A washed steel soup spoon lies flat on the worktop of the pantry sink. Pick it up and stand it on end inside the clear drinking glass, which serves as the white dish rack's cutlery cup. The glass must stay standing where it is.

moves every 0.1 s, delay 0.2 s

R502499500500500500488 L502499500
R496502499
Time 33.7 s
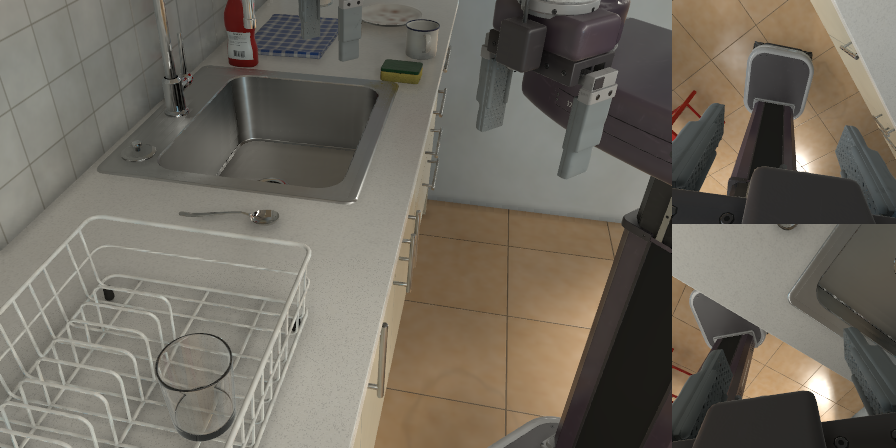C536 R498576465500600499447501585094e550473460 L544568376499600501448499585094e601470375

R487507498500501500481
R477514497500505500500
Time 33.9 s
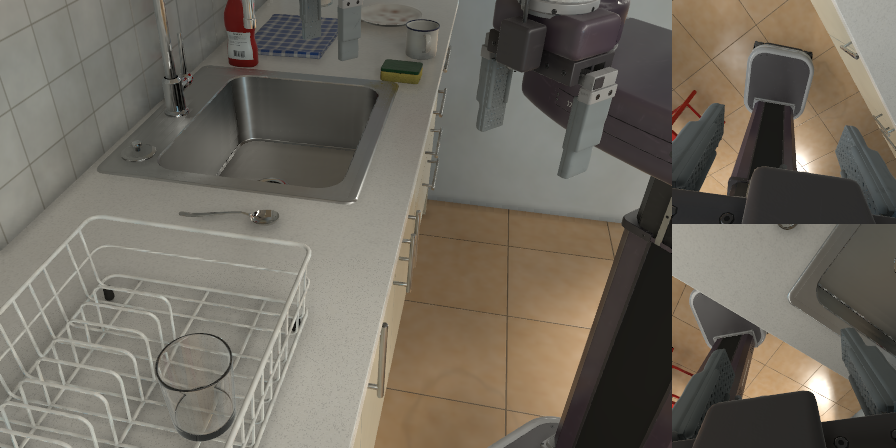C536 R498576465500600499447501585082e550473460 L544568376499600501448499585094e601470375

R469521497500509501488 L500500499
R464527497500513501500
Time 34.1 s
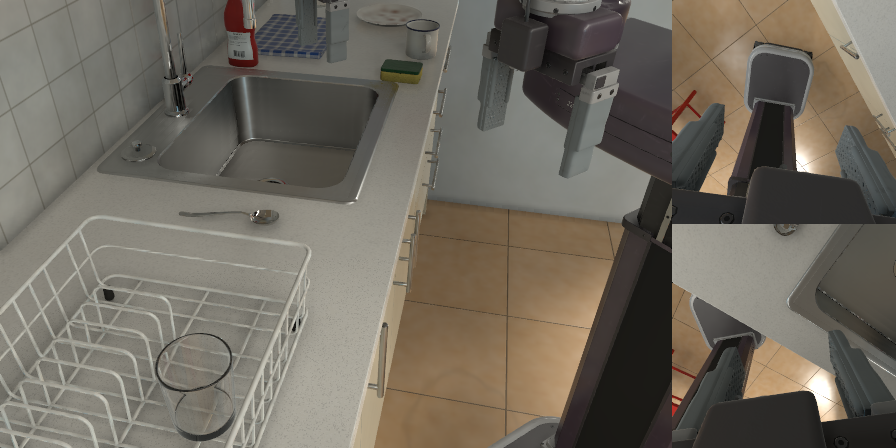C536 R494579465500600499449501586071e546475460 L545567376499600500448499585094e601470375

R461532496500516501488
R462535496500518501500
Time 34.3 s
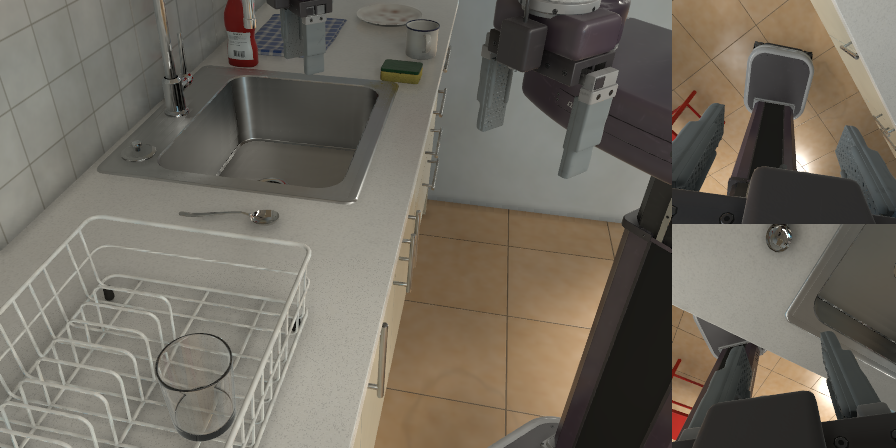C536 R486584464500600499456501590059e539479460 L544568376499600501448499585094e601470375

R464536496500518501500
R466538497501517501500
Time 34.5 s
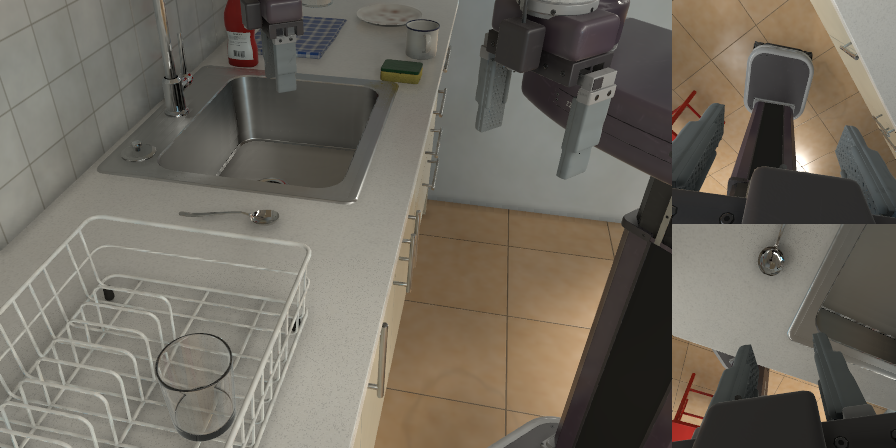C536 R477591464501600499467501594047e530485460 L544568376499600501448499585094e601470375

R467540497501517501500
R469542497500517502500
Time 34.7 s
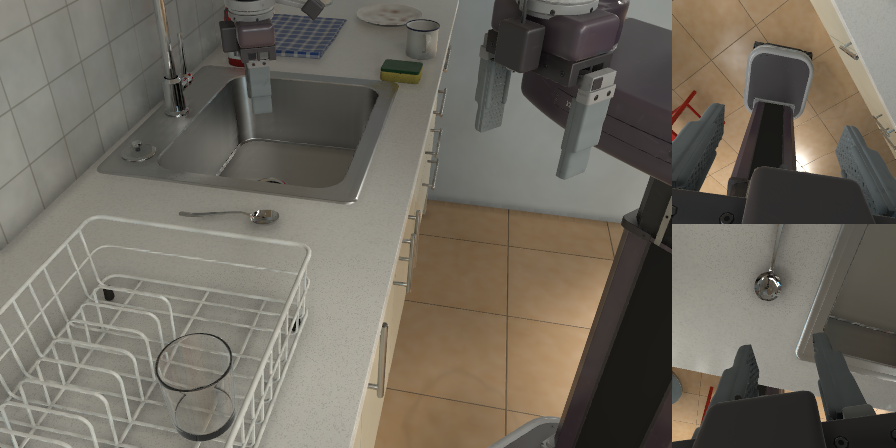C536 R469599463501600499480501598047e522493460 L544568376499600501448499585094e601470375

R471543497500517502500
R474546498500517502500 L502499500
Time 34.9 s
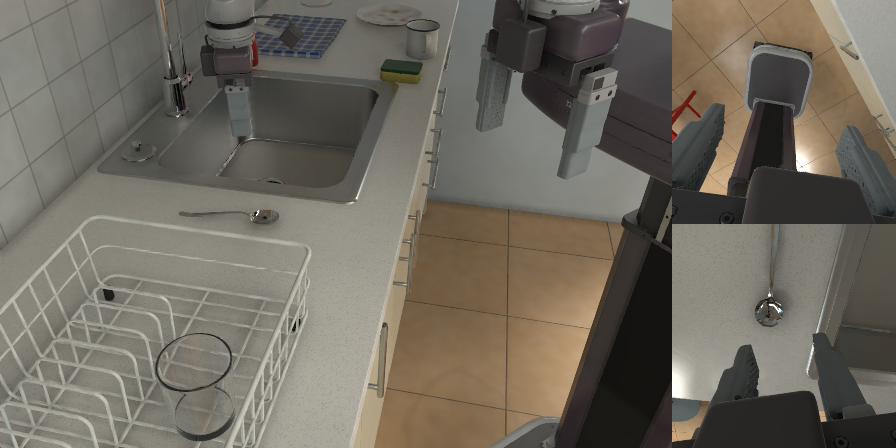C536 R462608462501600500493500600047e515503460 L544568376499600501448499585094e601470375

R478547498500515501500
R483545498500511501500
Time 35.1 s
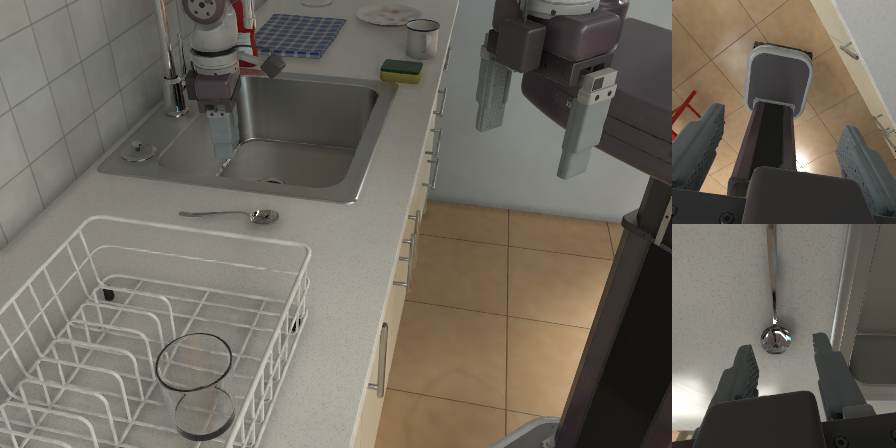C536 R456618462501600500505500600047e509513460 L544568376499600501448499585094e601470375

R489540498500506502500
R494531499500503502500
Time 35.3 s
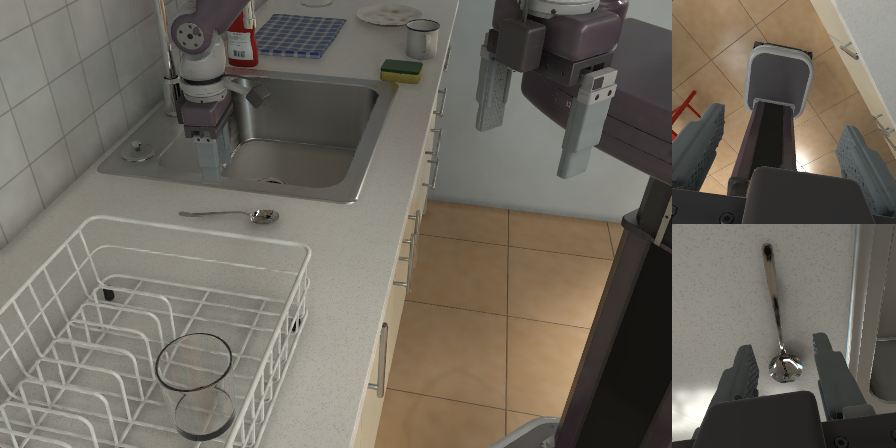C536 R451629462502600500516500599047e505524460 L544568376499600501448499585094e601470375

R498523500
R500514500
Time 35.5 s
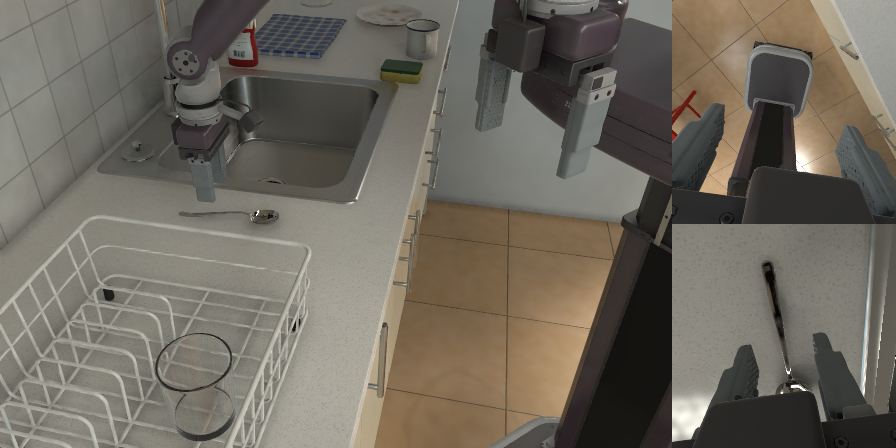C536 R449637461501600500519500598047e503534460 L544568376499600501448499585094e602470375

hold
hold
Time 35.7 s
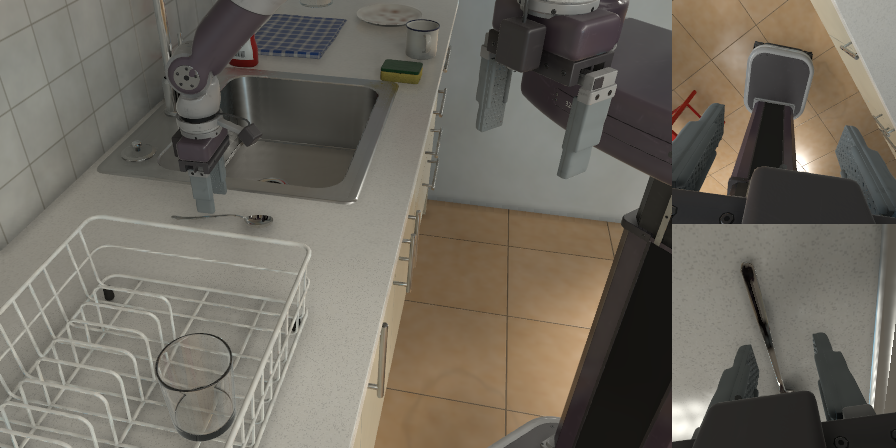C536 R448642462501600500520500598047e502540460 L544568376499600501448499585094e602470375

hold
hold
